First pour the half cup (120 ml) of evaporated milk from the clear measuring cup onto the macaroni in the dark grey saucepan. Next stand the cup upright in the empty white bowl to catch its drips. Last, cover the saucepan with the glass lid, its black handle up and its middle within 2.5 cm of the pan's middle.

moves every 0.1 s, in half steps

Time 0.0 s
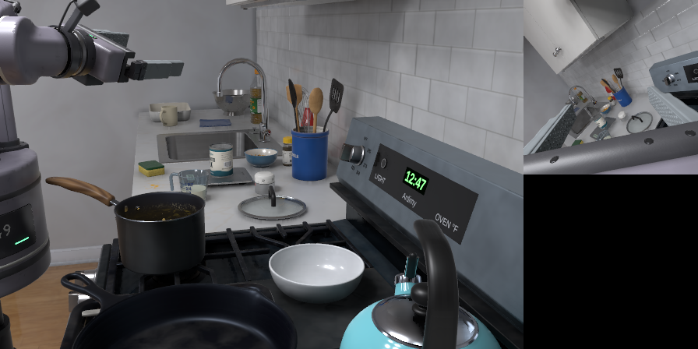C516 R455511474547507588581536454110e380468469

hold
R499504510
R498512522498498500500
R496524544492492501500
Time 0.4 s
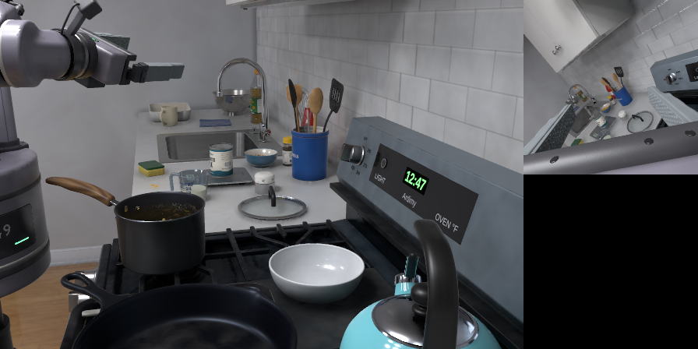C516 R455513478546508588582535454110e380468470

R494536564486484503500
R492540570480478502500
R490538565476474502500
R491536559474472502500
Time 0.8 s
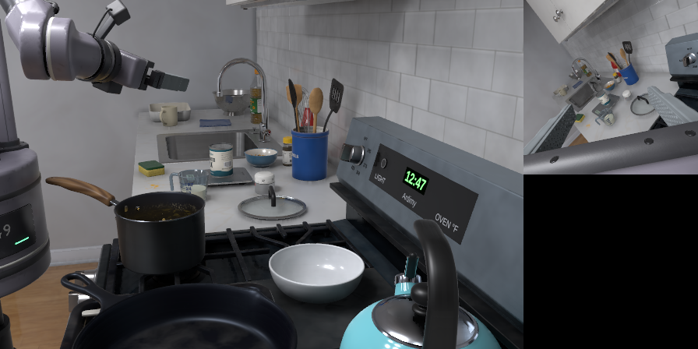C516 R453522493530523593588530464110e383465476

R491536557472472501500
R491534555472474499500
R491534555472474497500
R491534553472474497500
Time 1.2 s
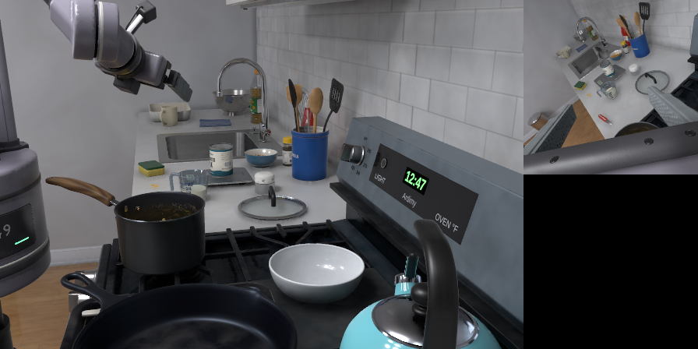C516 R451530506511542590595522477110e386463484

R493532552472476495500
R493532552472476493500
R492532549472474493500
R492532547472476493500
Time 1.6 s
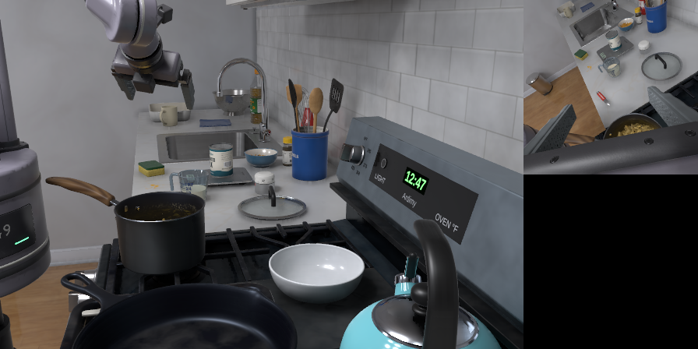C516 R450537517497560580599515493110e388460493

R494530548473476491500
R494528546473476490500
R496528546475476488500
R496530546475476488500
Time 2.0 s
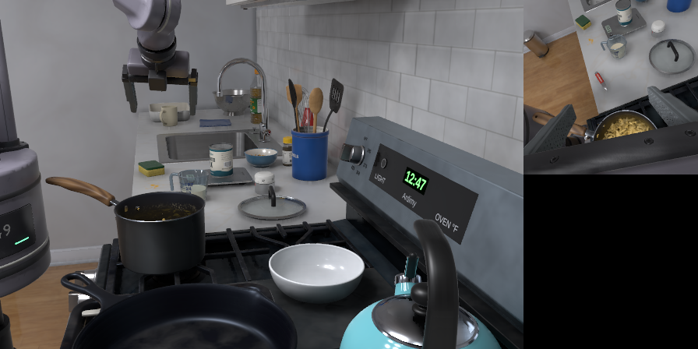C516 R449544528489575565599507509110e388458502

R498528544475476488500
R498526544475476486500
R496528544475476484500
R496526544477476484500
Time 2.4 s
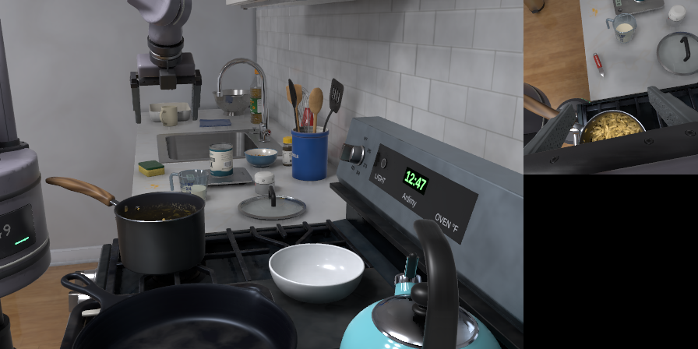C516 R448551538487588547596499528110e386455512

R498526542477476484500
R500526542480476482500
R500526544480476480500
R500526544480474480500
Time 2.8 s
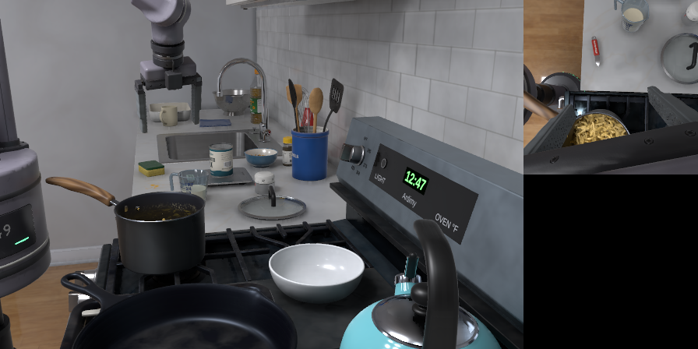C516 R448557548493595529588493546110e384454520

R500524544482474480500
R502524544482476480500
R502526546484476480500
R502526548486474481500
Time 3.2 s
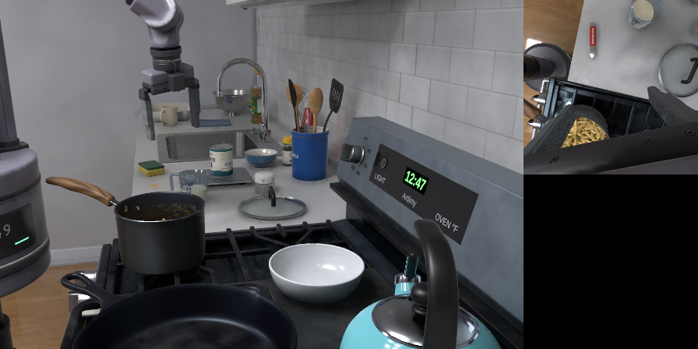C516 R448563558502599515576488564110e382453528

R502524546486472481500
R502524546486472479500
R502526548486472479500
R501526550488472479500
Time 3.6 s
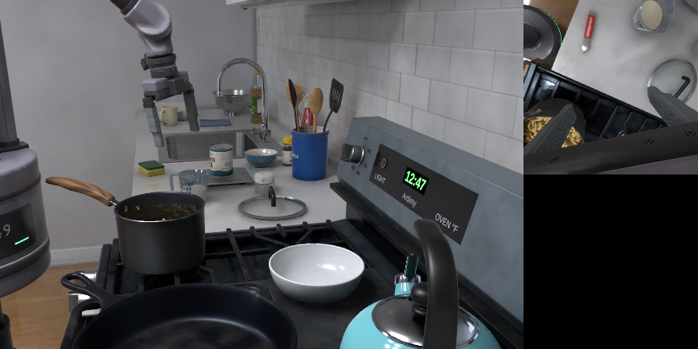C516 R449568569516599506557486581110e381454535

R501526550490472479500
R501526550490472481500
R503526553490470481500
R503528555492470481500
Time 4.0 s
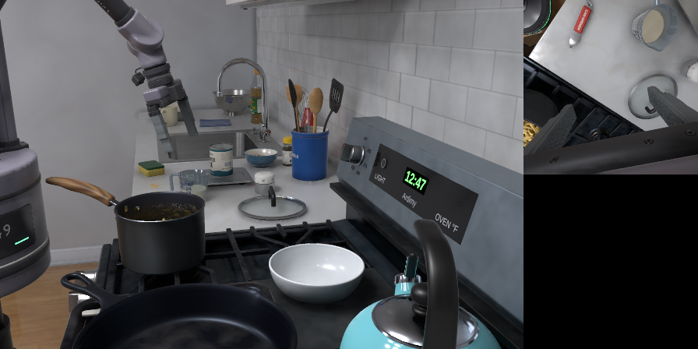C516 R450574581529596503535487593110e380457543

R501528554492470481500
R501528552492468481500
R501528554493468483500
R501530556493468483500
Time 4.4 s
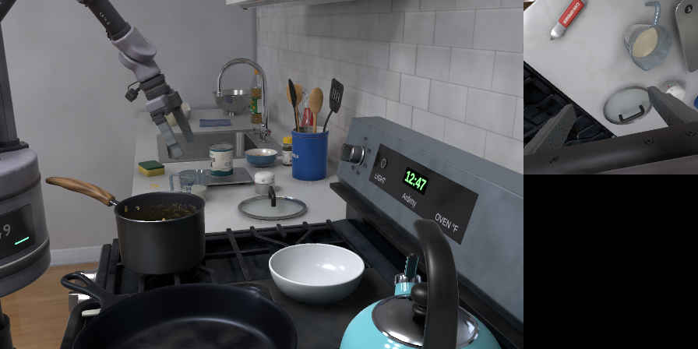C516 R450580592539592505513490599110e381460552

R501530558493466483500
R501532558495466486500
R503532558495466488500
R503536560493468487500
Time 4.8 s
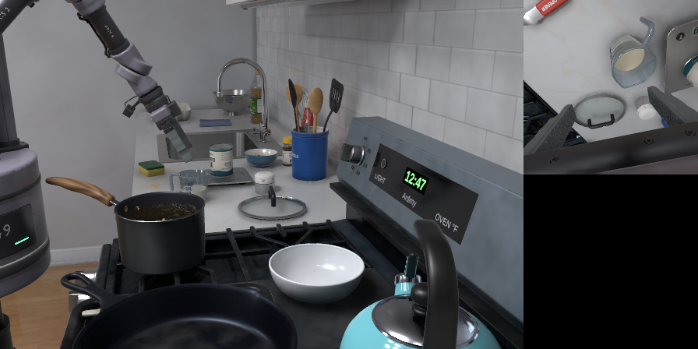C516 R450588607548587512482496598110e382466560

R502542568493468487500
R502540562497476492500
R504532545498488496500
R504518524
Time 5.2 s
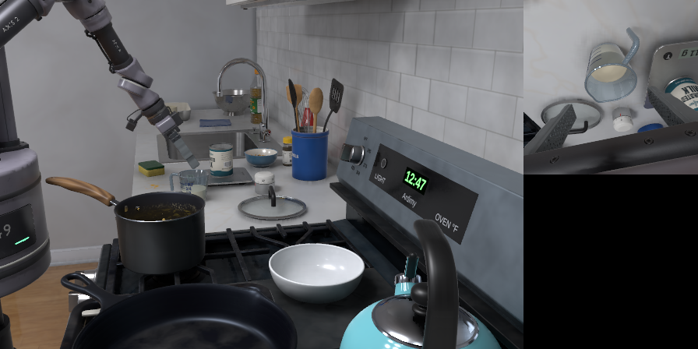C516 R450596619550585517468500595110e384475569

R503506510
hold
R502498498
hold
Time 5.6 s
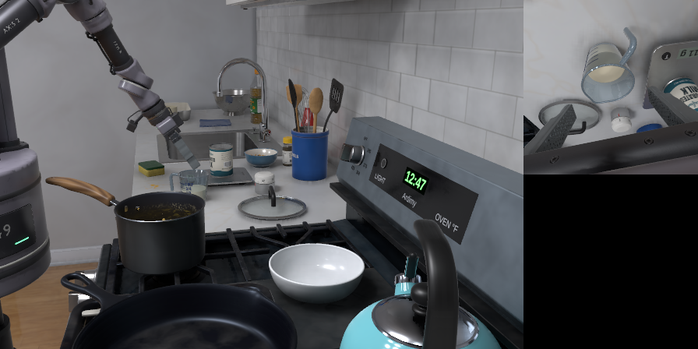C516 R450597619550585517468500595110e384476570

R502510500
R504526502
R508542503
R508560503
